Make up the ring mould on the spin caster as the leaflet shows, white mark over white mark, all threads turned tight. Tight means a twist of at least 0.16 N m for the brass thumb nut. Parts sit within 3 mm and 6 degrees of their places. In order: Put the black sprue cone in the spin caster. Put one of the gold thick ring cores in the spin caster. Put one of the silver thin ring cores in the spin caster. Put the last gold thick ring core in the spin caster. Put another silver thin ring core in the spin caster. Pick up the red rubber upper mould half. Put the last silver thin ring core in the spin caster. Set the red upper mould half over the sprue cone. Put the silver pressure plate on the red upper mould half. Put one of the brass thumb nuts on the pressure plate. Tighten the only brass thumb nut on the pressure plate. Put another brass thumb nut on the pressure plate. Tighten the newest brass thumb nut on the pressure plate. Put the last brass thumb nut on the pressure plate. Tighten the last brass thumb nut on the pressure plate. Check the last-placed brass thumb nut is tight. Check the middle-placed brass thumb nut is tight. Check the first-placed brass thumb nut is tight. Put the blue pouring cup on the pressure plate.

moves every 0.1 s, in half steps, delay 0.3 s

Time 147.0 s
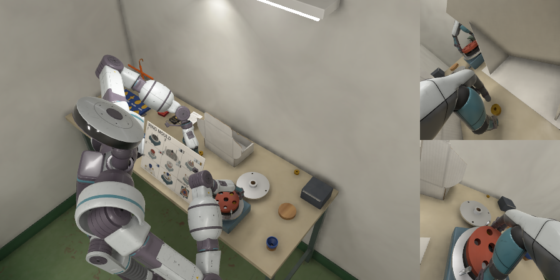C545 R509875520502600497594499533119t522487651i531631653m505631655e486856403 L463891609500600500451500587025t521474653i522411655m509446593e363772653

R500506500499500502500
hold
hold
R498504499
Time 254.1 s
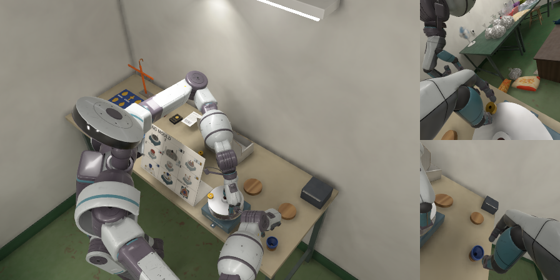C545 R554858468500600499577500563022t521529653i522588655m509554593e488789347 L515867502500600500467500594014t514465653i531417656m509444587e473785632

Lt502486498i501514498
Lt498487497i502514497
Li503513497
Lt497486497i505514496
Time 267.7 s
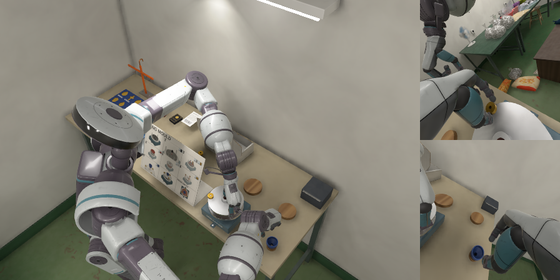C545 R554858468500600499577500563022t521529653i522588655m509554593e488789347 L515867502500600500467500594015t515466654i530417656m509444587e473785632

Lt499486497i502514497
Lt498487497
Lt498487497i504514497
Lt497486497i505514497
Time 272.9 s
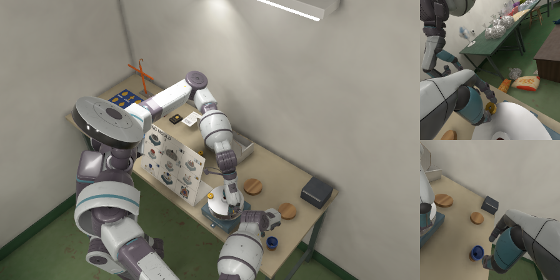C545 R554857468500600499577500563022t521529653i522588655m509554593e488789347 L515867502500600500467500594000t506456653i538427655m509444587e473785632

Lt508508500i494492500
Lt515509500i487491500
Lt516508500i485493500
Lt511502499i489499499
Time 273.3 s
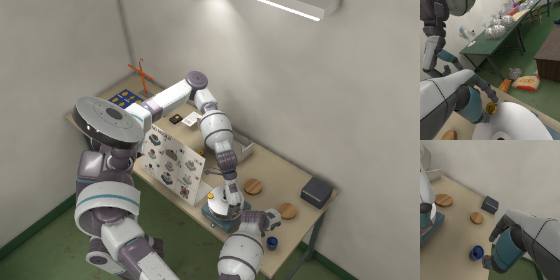C545 R554858468500600499577500563022t521529653i522588655m509554593e488789347 L515867502500600500467500594004t504459653i540424656m509444587e473785632

Lt506493499i496507499
Lt503487498i500513498
Lt501486498i501514498
Lt498487497i502513497
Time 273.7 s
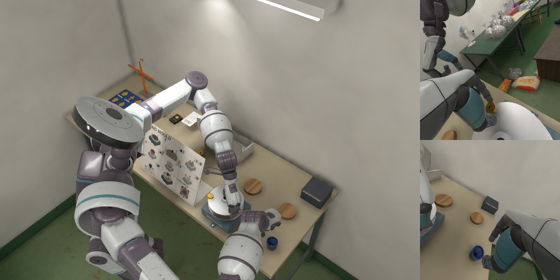C545 R554858468500600499577500563022t521529653i522588655m509554593e488789347 L515867502500600500467500594015t521466653i524417655m509444587e473785632

Lt497487497i503513497
Lt497486497i505514496
Lt496485497i505514496
Lt496484497i505515496
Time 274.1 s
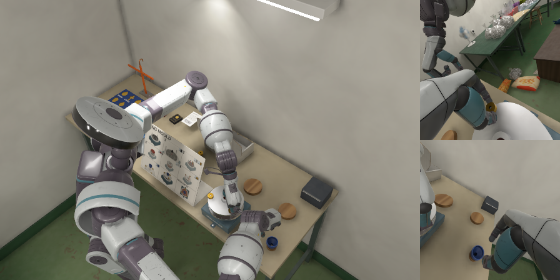C545 R554858468500600499577500563022t521529653i522588655m509554593e488789347 L515867501500600500467500594010t521463653i524420656m509444587e473785632

Lt497483497i504515496
Lt499483497i503516496
Lt501483498i501516496
hold
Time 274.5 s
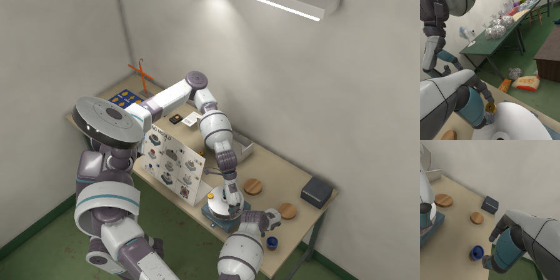C545 R554858468500600499577500563022t521529653i522588655m509554593e488789347 L515867502500600500467500594007t512461653i532423656m509444587e473785632

Lt496498500i504501500
Lt495501500i505498500
Lt498503500i503497500
Lt504507500i496493500
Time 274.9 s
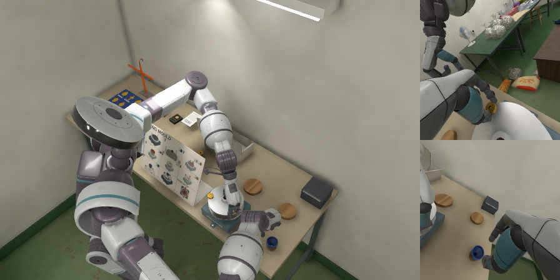C545 R554858468500600499577500563022t521529653i522588655m509554593e488789347 L515867502500600500467500594000t506457653i538427655m509444587e473785632

Lt512509500i488491500
Lt516508500i484492500
Lt514504499i488497499
Lt508497499i494504499
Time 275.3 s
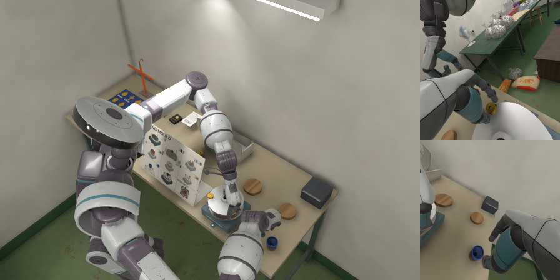C545 R554858468500600499577500563022t521529653i522588655m509554593e488789347 L515867502500600500467500594008t506461653i538422655m509444587e473785632

Lt504489498i499511498
Lt502486498i501514498
Lt499487497i502513497
Lt498487497i503513497
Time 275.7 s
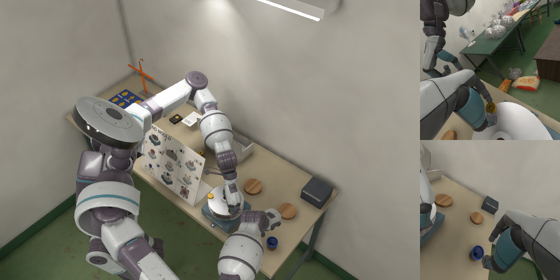C545 R554858468500600499577500563022t521529653i522588655m509554593e488789347 L515867502500600500467500594013t522465653i524419655m509444587e473785632

Lt497487497i504513497
Lt496486497i504514497
Lt496484497i505515496
Lt496483497i504515496
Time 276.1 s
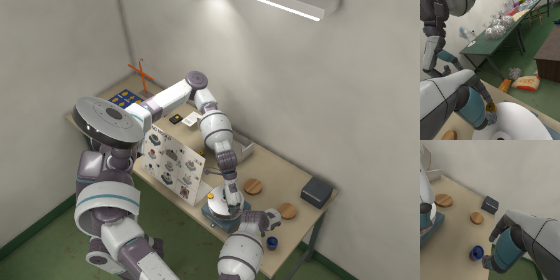C545 R554858468500600499577500563022t521529653i522588655m509554593e488789347 L515867502500600500467500594010t520463653i525420655m509444587e473785632

Lt498482497i504516496
Lt500482497i502516496
Lt502483498i500516496
Lt497496500i503502500
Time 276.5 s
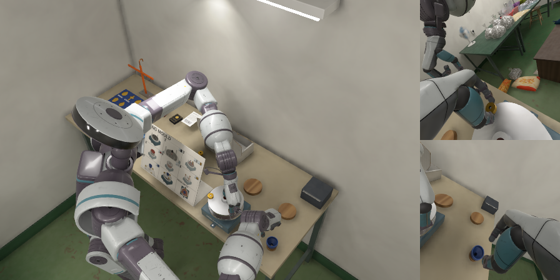C545 R554858468500600499577500563022t521529653i522588655m509554593e488789347 L515867502500600500467500594007t511461653i533423656m509444587e473785632

Lt496500500i504499500
Lt496501500i503498500
Lt501505500i498495500
Lt509508500i491492500
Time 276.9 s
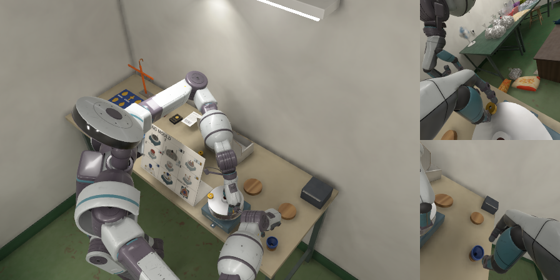C545 R554858468500600499577500563022t521529653i522588655m509554593e488789347 L515867502500600500467500594001t505457653i540427656m509444587e473785632

Lt516509500i486491500
Lt516507500i486494500
Lt510500499i491501499
Lt505492498i497509498
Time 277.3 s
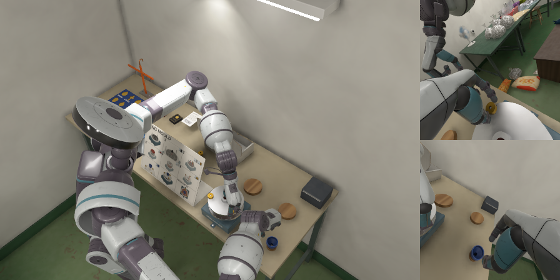C545 R554858468500600499577500563022t521529653i522588655m509554593e488789347 L515867502500600500467500594010t509463654i535420656m509444587e473785632

Lt502486497i500514497
Lt499486497i502514497
L500500500t498487497
Lt498486497i504514497
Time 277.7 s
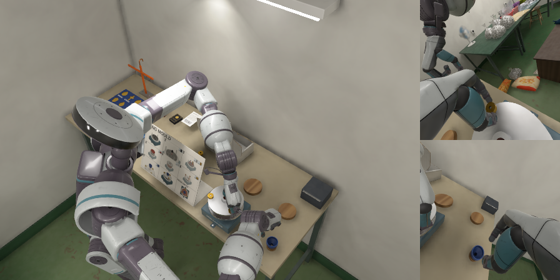C545 R554858468500600499577500563022t521529653i522588655m509554593e488789347 L515867502500600500467500594012t522465653i524419655m509444587e473785632

Lt497486497i505514497
Lt496485497i505515496
Lt496483497i505515496
Lt497482497i504516496
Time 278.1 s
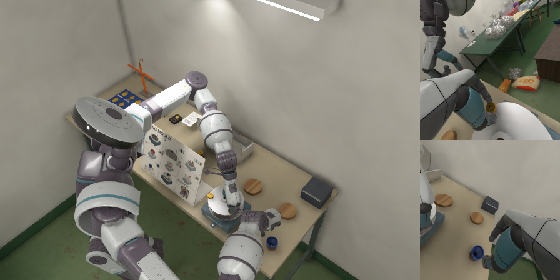C545 R554857468500600499577500563022t521529653i522588655m509554593e488789347 L515867502500600500467500594011t519463653i527420656m509444587e473785632

Lt498482497i502516496
Lt501482498i500516496
Lt497495500i503504500
Lt497499500i504500500
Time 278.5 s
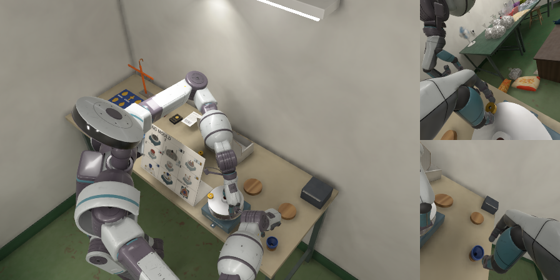C545 R554857468500600499577500563022t521529653i522588655m509554593e488789347 L515867502500600500467500594006t510460653i535424655m509444587e473785632

Lt496501500i504498500
Lt499503500i501496500
Lt506507500i494493500
Lt513509500i487491500
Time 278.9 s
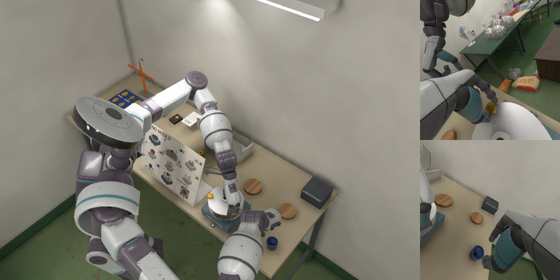C545 R554858468500600499577500563022t521529653i522588655m509554593e488789347 L515867502500600500467500594002t504458653i541426656m509444587e473785632

Lt516508500i484493500
Lt512503499i488498499
Lt507495499i495506499
Lt503488498i499512498
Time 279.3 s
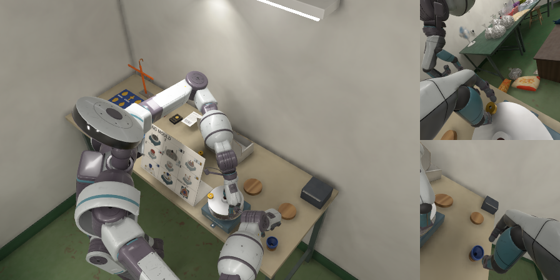C545 R554858468500600499577500563022t521529653i522588655m509554593e488789347 L515867502500600500467500594014t513465654i532417656m509444587e473785632

Lt502485497i501514497
Lt498486497i502514497
Li504514497
Lt497486497i505514497
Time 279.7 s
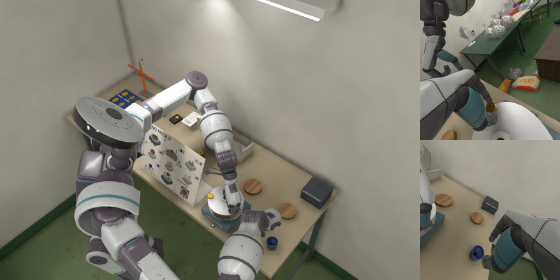C545 R554858468500600499577500563022t521529653i522588655m509554593e488789347 L515867502500600500467500594012t522464653i523420655m509444587e473785632

Lt497485497i505514496
Lt498484497i505515496
Lt498483497i504515496
Lt499483497i503516496
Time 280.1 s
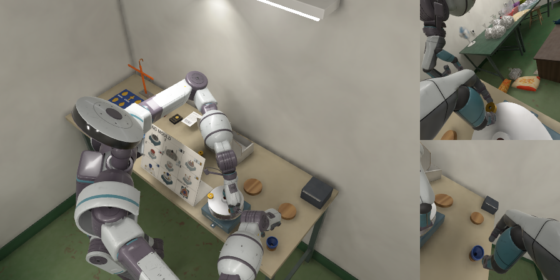C545 R554858468500600499577500563022t521529653i522588655m509554593e488789347 L515867501500600500467500594010t517463653i527421656m509444587e473785632

Lt501483498
Li499515496
Lt496498500i503501500
Lt495501500i505499500
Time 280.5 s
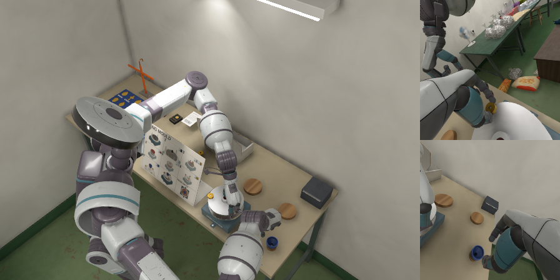C545 R554857468500600499577500563022t521529653i522588655m509554593e488789347 L515867502500600500467500594003t508458653i536425655m509444587e473785632

Lt497502500i504497500
Lt503506500i498494500
Lt511509500i490491500
Lt516509500i485492500
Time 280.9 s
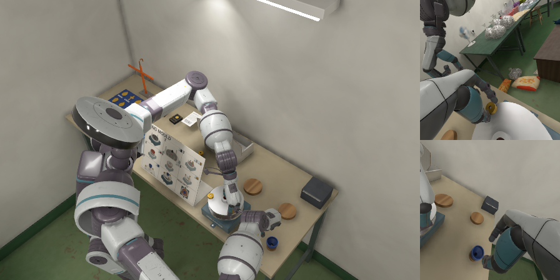C545 R554858468500600499577500563022t521529653i522588655m509554593e488789347 L515867502500600500467500594001t503457653i541426655m509444587e473785632

Lt514505500i486496500
Lt509498499i492503499
Lt504491498i497510498
Lt502486497i501514497
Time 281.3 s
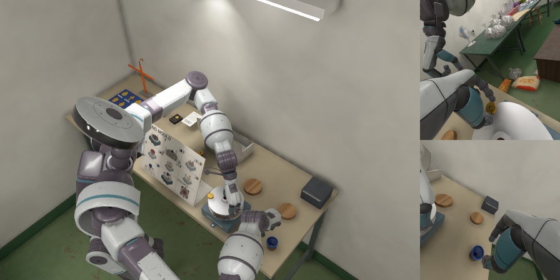C545 R554858468500600499577500563022t521529653i522588655m509554593e488789347 L515867502500600500467500594015t517466653i529417655m509444587e473785632

Lt499487497i502514497
L500500500t498487497i503513497
Lt497487497i504513497
Lt497486497i505514497
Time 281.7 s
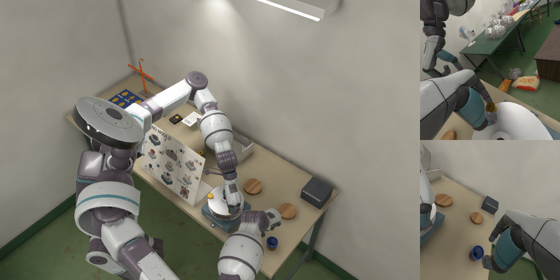C545 R554858468500600499577500563022t521529653i522588655m509554593e488789347 L515867501500600500467500594011t521463653i524420655m509444587e473785632

Lt496485497i505514496
Lt497484497i505515496
Lt498483497i504515496
Lt499482498i502516497
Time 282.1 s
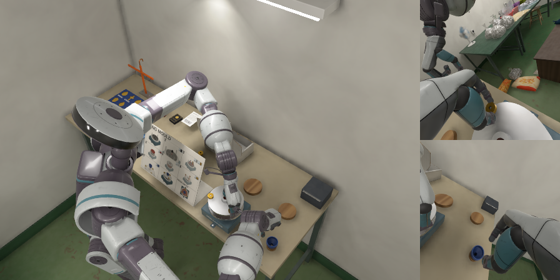C545 R554858468500600499577500563022t521529653i522588655m509554593e488789347 L515867501500600500467500594009t516462653i529422655m509444587e473785632

hold
Lt496496500i502503500
Lt496500500i504500500
Lt496501500i504498499
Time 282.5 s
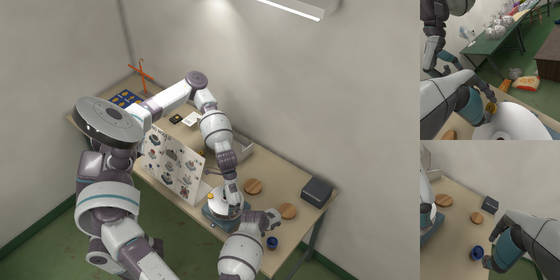C545 R554857468500600499577500563022t521529653i522588655m509554593e488789347 L515867502500600500467500594001t507457653i538427656m509444587e473785632

Lt500504500i500495499
Lt507508500i493492500
Lt515509500i487491500
Lt517507500i485494500
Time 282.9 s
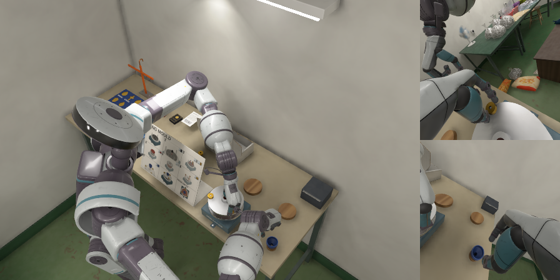C545 R554858468500600499577500563022t521529653i522588655m509554593e488789347 L515868501500600500467500594003t503458653i541425655m509444587e473785632

Lt512501499i490499499
Lt506494498i496507499
Lt502487497i500513498
Lt501486498i501514498
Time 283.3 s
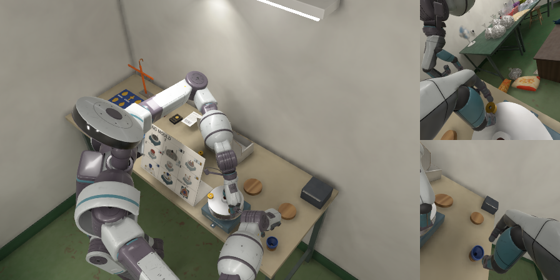C545 R554858468500600499577500563022t521529653i522588655m509554593e488789347 L515868502500600500467500594015t521466653i525416655m509444587e473785632

Lt498487497i502513497
Lt497487497i503513497
Lt497486497i505514497
Lt496485497i505514496
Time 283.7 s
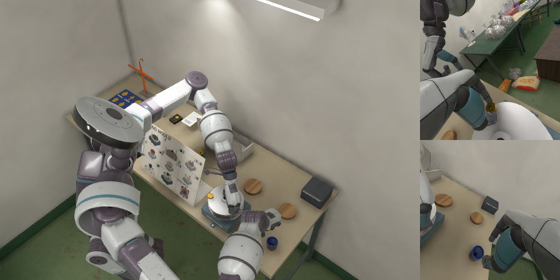C545 R554857468500600499577500563022t521529653i522588655m509554593e488789347 L515867501500600500467500594011t521464653i524420655m509444587e473785632

Lt496484497i505515496
Lt496483497i504516496
Lt498482497i503516496
Lt500482498i501516496
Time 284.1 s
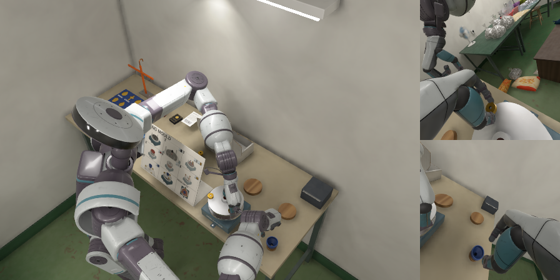C545 R554858468500600499577500563022t521529653i522588655m509554593e488789347 L515867502500600500467500594008t513462653i532422656m509444587e473785632

Li499515496
L500502500t497498500i504501500
Lt496501500i505498500
Lt498503500i502497500
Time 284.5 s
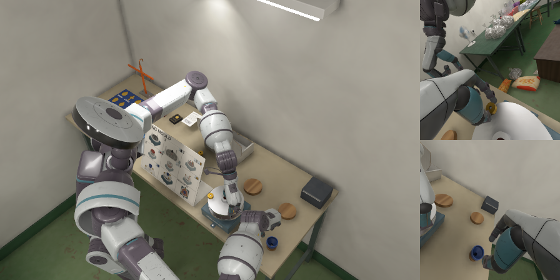C545 R554858468500600499577500563022t521529653i522588655m509554593e488789347 L515867502500600500467500594000t505456653i539427655m509444587e473785632

Lt504507500i496493500
Lt512510500i488491500
Lt516509500i484492500
Lt514504500i487497500
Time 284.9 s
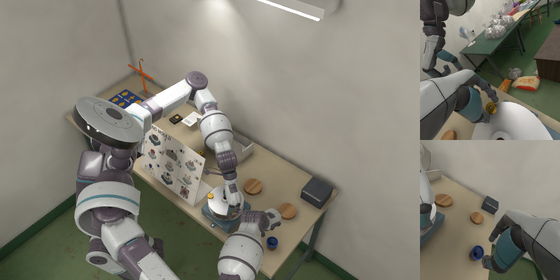C545 R554858468500600499577500563022t521529653i522588655m509554593e488789347 L515868502500600500467500594005t504459653i540423655m509444587e473785632

Lt508497499i494504499
Lt504489498i499512498
Lt502485497i501515497
Lt499486497i502514497
